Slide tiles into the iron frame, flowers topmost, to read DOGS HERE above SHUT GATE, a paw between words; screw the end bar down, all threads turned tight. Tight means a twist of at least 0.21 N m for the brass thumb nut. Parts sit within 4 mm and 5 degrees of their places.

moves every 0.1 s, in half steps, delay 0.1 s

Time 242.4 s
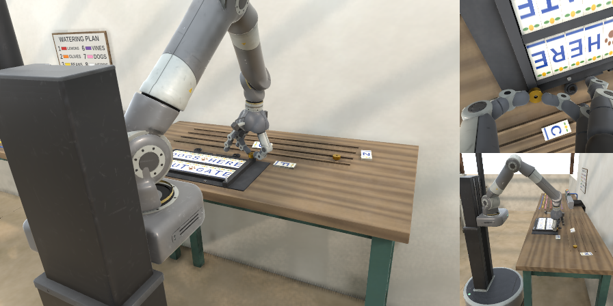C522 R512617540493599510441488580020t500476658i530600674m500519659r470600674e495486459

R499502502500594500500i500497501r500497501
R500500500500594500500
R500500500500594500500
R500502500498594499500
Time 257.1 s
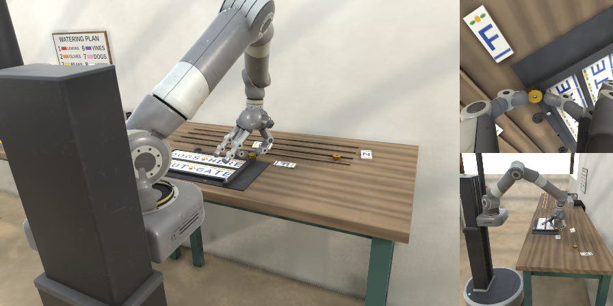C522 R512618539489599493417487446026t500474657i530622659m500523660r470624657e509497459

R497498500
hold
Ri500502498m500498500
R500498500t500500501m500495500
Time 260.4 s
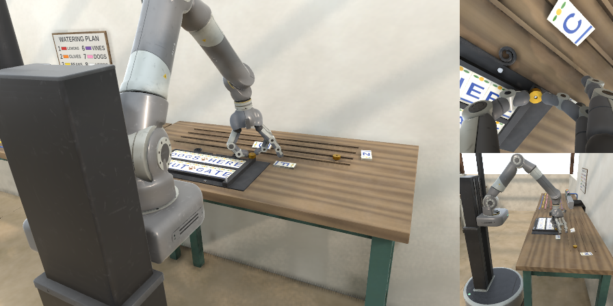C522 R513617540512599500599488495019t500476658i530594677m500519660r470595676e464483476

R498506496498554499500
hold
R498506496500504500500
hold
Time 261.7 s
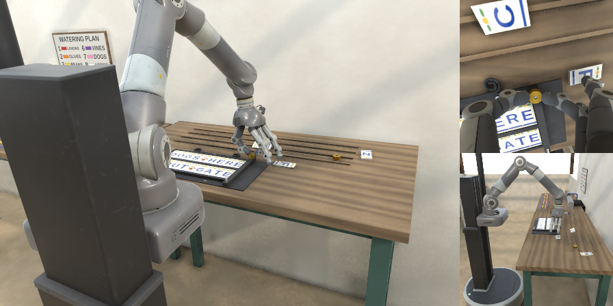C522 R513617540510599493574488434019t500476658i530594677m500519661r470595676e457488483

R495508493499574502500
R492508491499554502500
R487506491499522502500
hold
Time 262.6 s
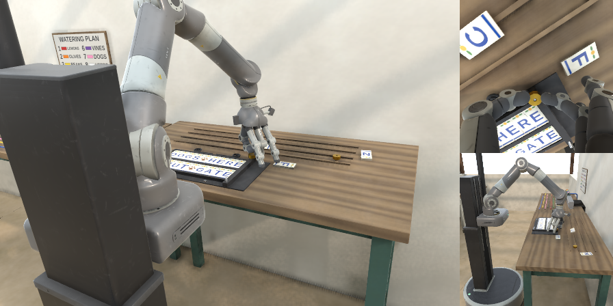C522 R515617540506599490546488412018t500476658i530594677m500518660r470595676e456491487

R488486492499498502500t500497500m500503500
R505472497500486500500t500496500m500504500
R525464498500470500500t500494500i500509496m500508500r500509496
R547468498500442500500t500496500i500517491r500519490
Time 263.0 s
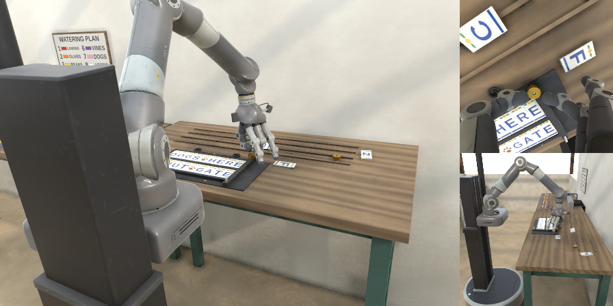C522 R514613539507599490552488415024t500473658i530595677m500521660r470595676e455489485

R565478498499416502500t500498500i500523486r500520489
R575486495500410503500i500519486r500516489
R573488494502410501500i500513490r500512491
R570490494502412501500t500501500i500509493r500509492
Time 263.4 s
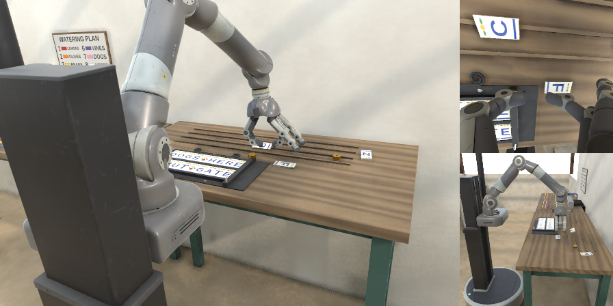C522 R529608538510599495592489461033t500471658i530617663m500527661r470616664e465486480

R569490496500414503500r500507494
R569492496500414503500
R568494495502416501500i500501499
R568496495502418501500r500503497
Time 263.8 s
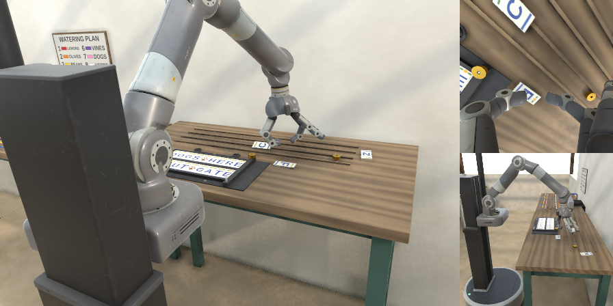C522 R544607538509600502596490527032t500471658i530624657m500527661r470621661e478487474

R568498495500418500500
R568502495500418500500
R566504496499418502500r500503497
R566504496499418502500
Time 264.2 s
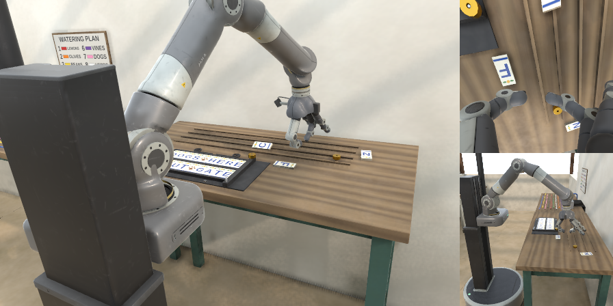C522 R559607536506600507561491579032t500471658i530625657m500527661r470619662e492491470

R566504496500418500500r500503497e569542480
R568506497500416500500r500503497e581552469
R571506497500412500500r500503497e593568461
R574510497500412500500r500503497e587578466
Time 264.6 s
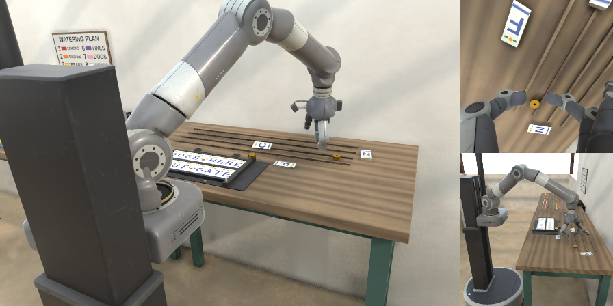C522 R574609536500600507500493600032t500471658i530625657m500527661r470617663e508501465

R565518495500426500500
R548530499498442499500r500505496
R524532502500466497500r500506495
R509526502501486498500
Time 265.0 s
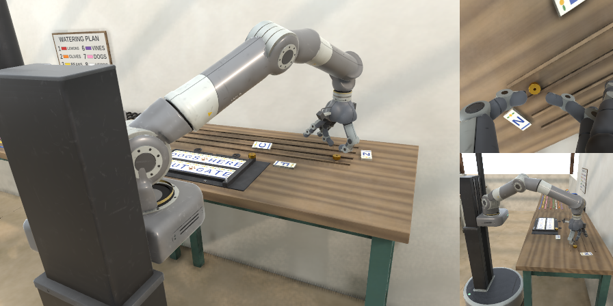C522 R587614535496600506450493587032t500471658i530625657m500527661r470617664e523517462

R501512498r500505496
Rr500505496
hold
Rr500503497
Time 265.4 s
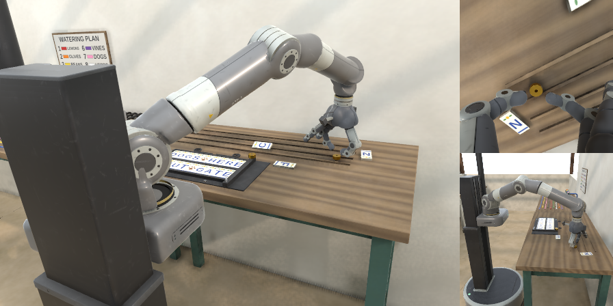C522 R587617535496600506448493585032t500471658i530625657m500527661r470622659e524519462

Rr500503497
hold
Rr500504496
hold
R500500500
R499508502
R499518502r500503497
R499522502
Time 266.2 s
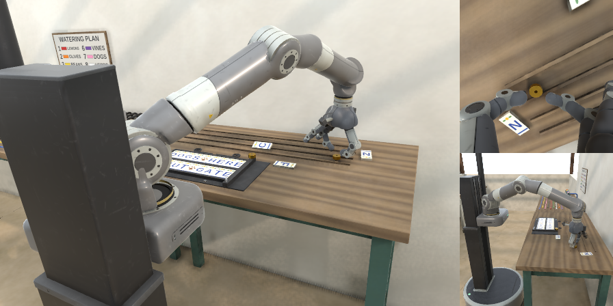C522 R587618535497600506448493585032t500471658i530625657m500527661r470622660e524520463

R499520502
R500510500
Rr500503497
hold
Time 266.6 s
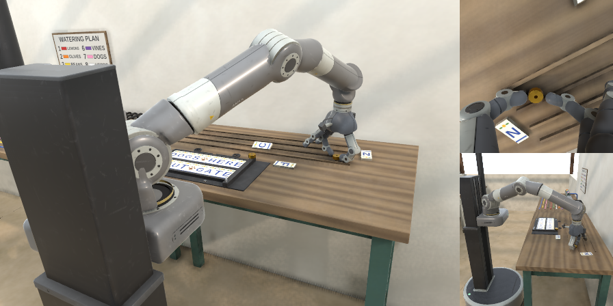C522 R587622535496600506448493585032t500471658i530625657m500527661r470621660e525522463

hold
Rr500503497
hold
hold
Rt500505500m500494499r500505495
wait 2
Rt500503500m500495500
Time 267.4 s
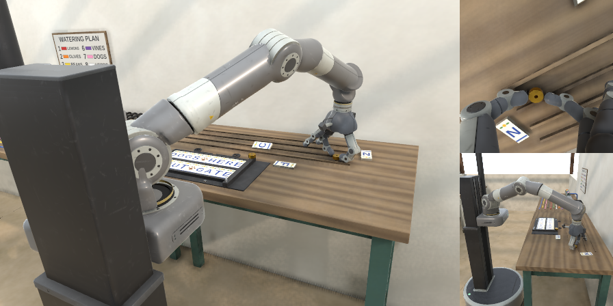C522 R587622535497600506448493585026t500474658i530625657m500523660r470619662e525521463

Rt500501499i500499501m500495498
Rt500508495i500495505m500484492r500502498
Rt500514491i500493506m500475484r500498501
Rt500516491i500493506m500476485r500495504
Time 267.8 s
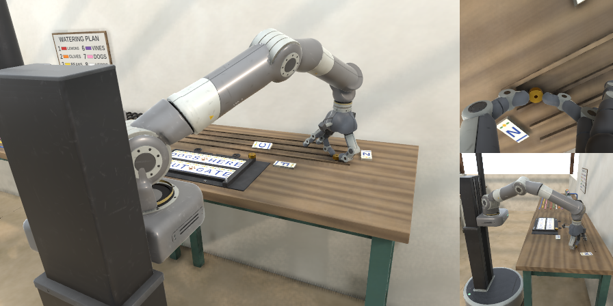C522 R587622535497600506448493585021t500476658i530624658m500520659r470619662e525521463

R500496500t500518490i500491507m500473484r500495504
R500486500t500518490i500493505r500496503
R497468500t500519490i500494504m500472484r500497502
R497446500t500519489
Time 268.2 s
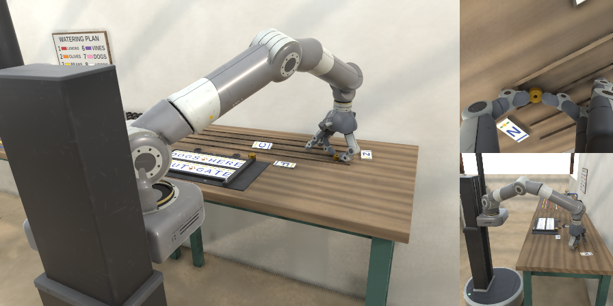C522 R587621535496600506448493585020t500476658i530611668m500519659r470611668e524521463

R484438494499494502500
R462442486499484502500i500503498m500472482r500498501
R434458478500474500500
R408474469502464501500r500497502
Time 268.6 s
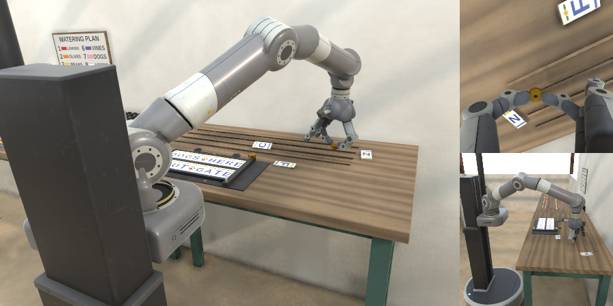C522 R583609534496600506443493582019t500476658i530604673m500519660r470608670e521512460

R389484463500456503500i500503498r500496502
R386488461500454503500e463432448
R383488461500454503500e463440450
R383488461500454503500r500497501
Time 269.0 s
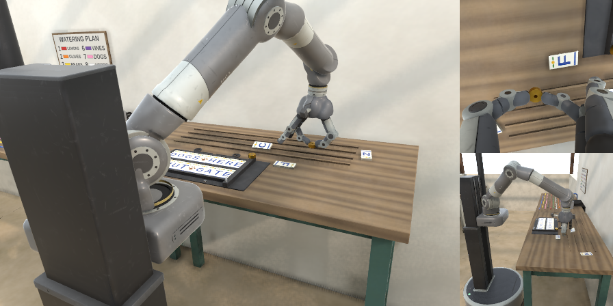C522 R560605527494600505420492560019t500476658i530605672m500519660r470604673e513495449

R383492461499454504500r500496502
R383496461499454504500
R385500462499452504500r500495502
R385504462499452504500
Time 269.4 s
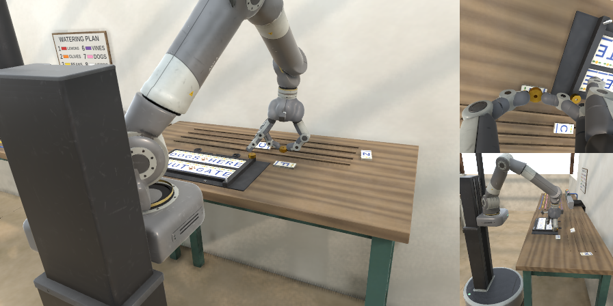C522 R534604518492600503404491528019t500476658i530605672m500519660r470600674e502483440

R385506462499454504500
R385506462499454504500r500498501
R386506464499456504500
R392508466499458504500
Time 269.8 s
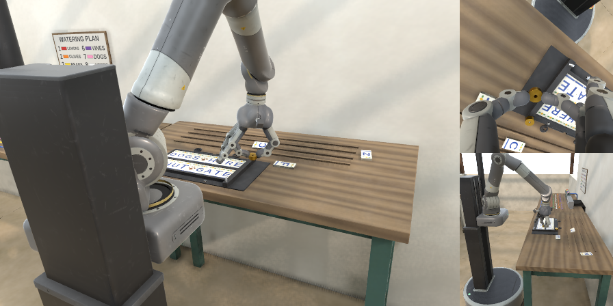C522 R508606509490599499401490492019t500476658i530605672m500519660r470596676e492476436

R413514473500464503500
R440522481500476503500
R469522490500488503500
R490516497
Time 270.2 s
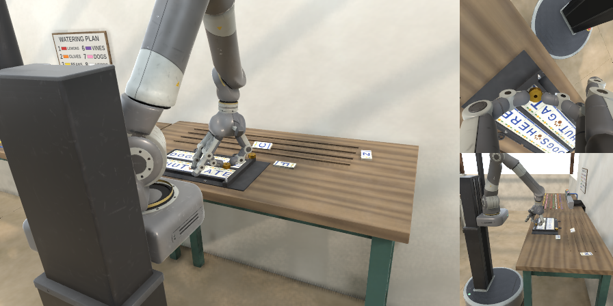C522 R489610503489599496407489466019t500476658i530605672m500519660r470595676e486472435

R498510499499500502500
hold
hold
hold
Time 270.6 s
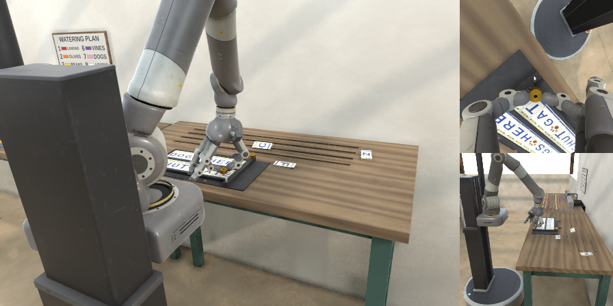C522 R487613502489599495407488465019t500476658i530605672m500519660r470595676e488474436

hold
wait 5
R502496501
hold
hold
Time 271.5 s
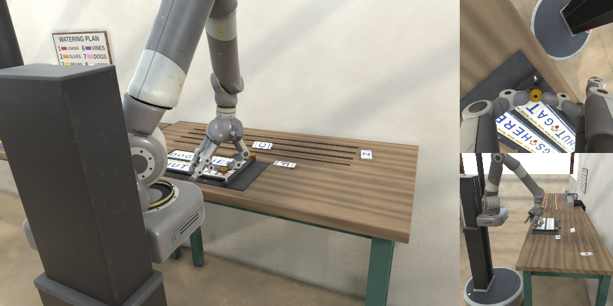C522 R488612503489599495407488465019t500476658i530605672m500519660r470595676e488474436

R500498500
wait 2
R501498493501500498500
R505498485501500496500
R505498478501500493500
R507500477502500491500
